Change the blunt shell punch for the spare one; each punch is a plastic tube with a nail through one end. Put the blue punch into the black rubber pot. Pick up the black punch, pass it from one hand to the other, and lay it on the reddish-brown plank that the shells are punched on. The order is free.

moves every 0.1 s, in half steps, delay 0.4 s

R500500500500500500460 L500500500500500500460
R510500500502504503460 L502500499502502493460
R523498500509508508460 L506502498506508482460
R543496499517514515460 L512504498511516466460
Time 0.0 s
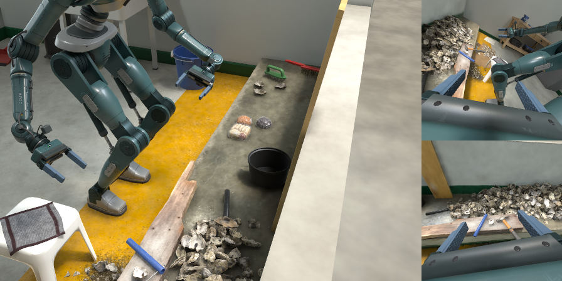C533 R395716530580546461470476408110e340644609 L478713670448528419415474546110e448659740

R562494497523520520465 L519504498515524448467
R573490498525524521500 L522504498515528442500
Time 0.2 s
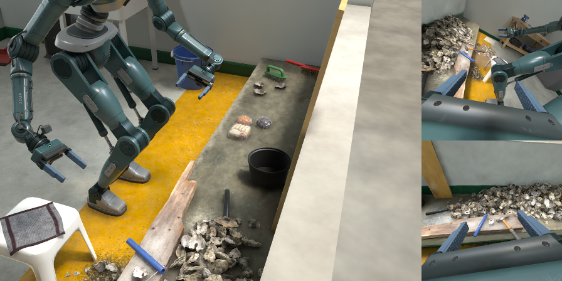C533 R395716530580546461469476408103e340644609 L478713670448528420415475546101e448659740

R568490502522522518500 L522502498512526447500
R558492505521520517500e524396325 L520502499511524453500
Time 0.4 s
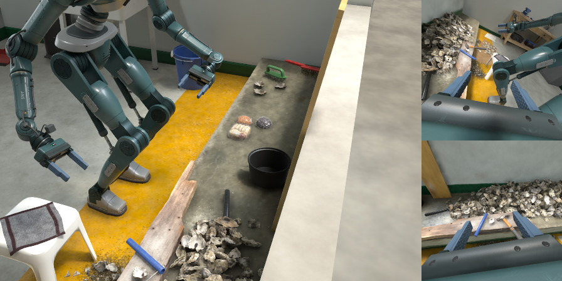C533 R398716530577550460467478408085e339643609 L479713670447535422415480549083e448659741

R552494505521518517500e558408339 L518500501511522456500
R552496505522518518500e583422360 L521500501511524456500
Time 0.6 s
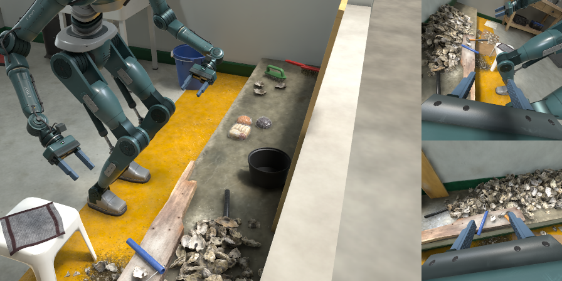C533 R405715530570559460461484409067e335638604 L481714670449549430417495556065e449658743

R561494503523520520500e603436379 L526498500511528453500
R562492501525522521500e611448402 L527496499510532448500
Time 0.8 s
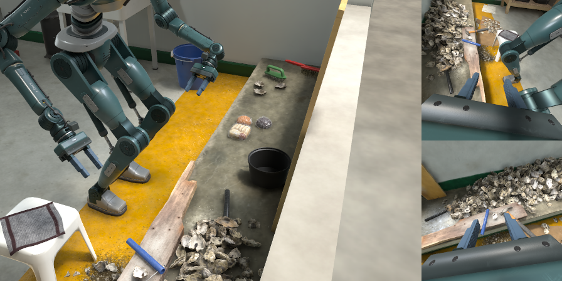C533 R412714530563567460455488411054e332628588 L483714670453561436423507563055e450658745

R561490500526524523500e593466434 L530494499512534444500
R560488501526526523500e567494465 L532492498514540440500
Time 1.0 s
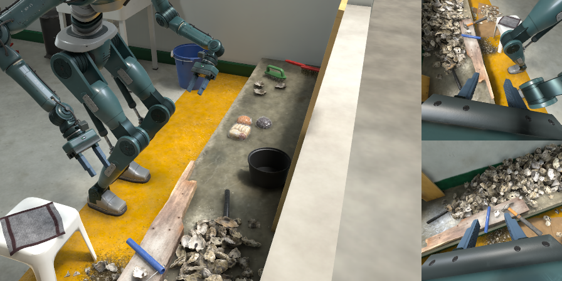C533 R417714531556573461450492414054e338618571 L485714670458571443430516570055e451657746

R559490507525524521500 L537490496513544436500
R547492508521516517500 L540486496515548432500
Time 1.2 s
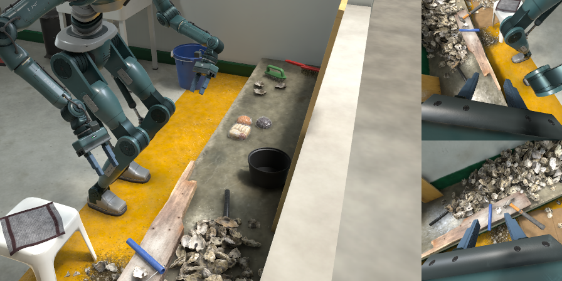C533 R421714531550578463446495416054e348612558 L487714670464577448439522576055e452656747

R535494508516512510500 L545480495517554428500
R518498503509506505500 L545476492520556428500
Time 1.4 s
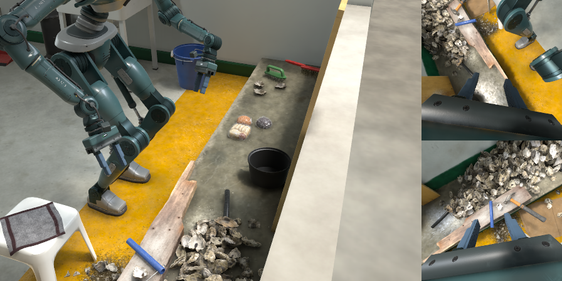C533 R429712531538587467437498422054e357608551 L491713670477587457458531585055e454655748

R507500502 L544474491520558428500
L541470488521560430500
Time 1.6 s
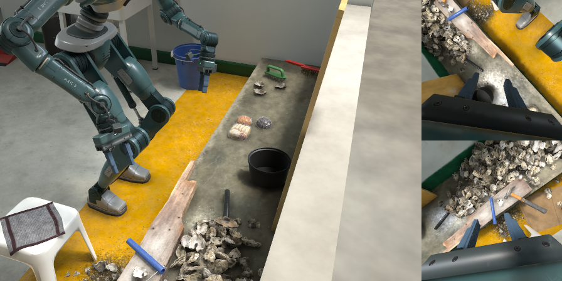C533 R435711532529592472432499427054e363609549 L495712669492593464481534592055e456654749

L540468486522560431500
L538466483525560432500
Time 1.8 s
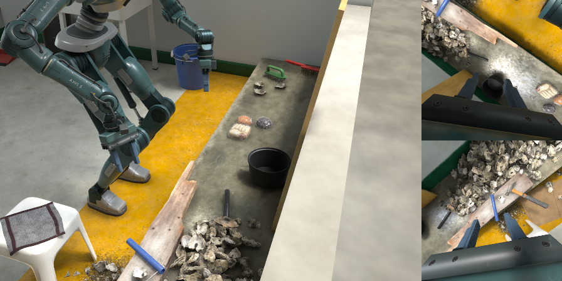C533 R438711532525594475429500429054e366611549 L500710669510595470508529595055e458653750

L533466481525562432500
L531462481528562432500e524478514
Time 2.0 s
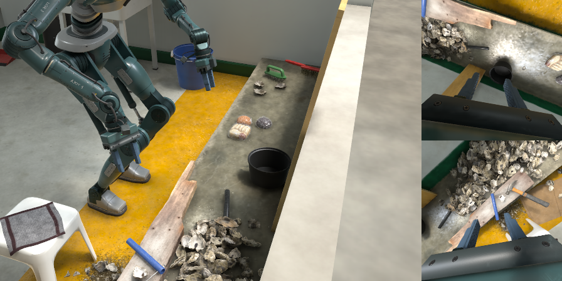C533 R438711532524594476429500429054e366612549 L504707668528592473534517592055e460652751

L528464480529562434500
L524462476530562435500
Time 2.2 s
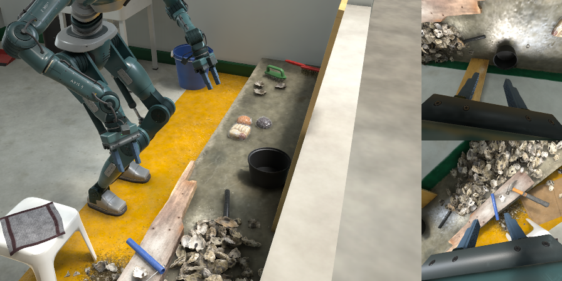C533 R438711532524594476429500429054e366612549 L507705667540588473551504586055e462650752

L520464477531560437500
L517464476533560435500
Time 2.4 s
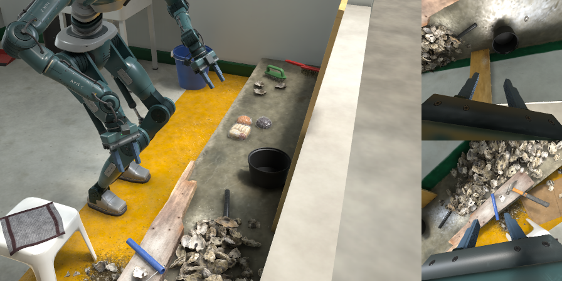C533 R438711532524594476429500429054e366612549 L512701664557576468570476568055e464649753

L511468476533560435500
L509468475534562437500
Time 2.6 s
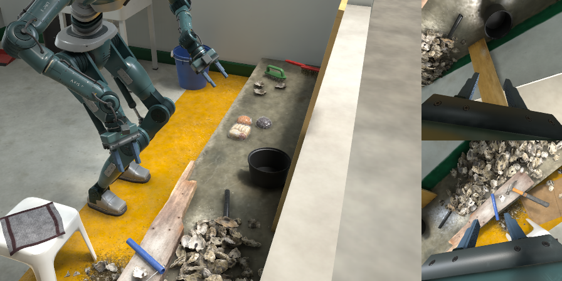C533 R438711532524594476429500429054e366612549 L515697662566565462574453547055e467646755

L506470475535560439500e533466512
L504472476537560437500e536462510
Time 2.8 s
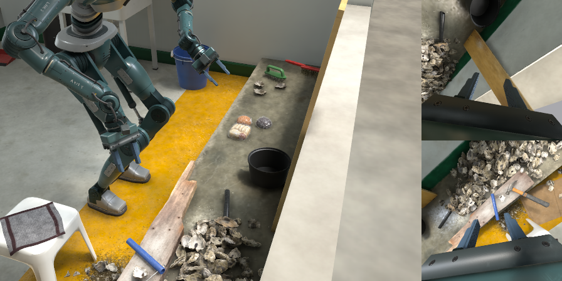C533 R438711532524594476429500429054e366612549 L517693659570554454569432525055e469644756

L500474477537560437500e533464509
L498478481537560437500e530462509
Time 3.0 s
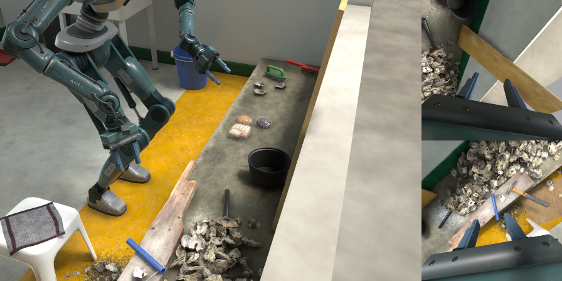C533 R438711532524594476429500429054e366612549 L518689657571544445554416501055e471642757

L495482481537562437500e532462505
L495484484538562439500
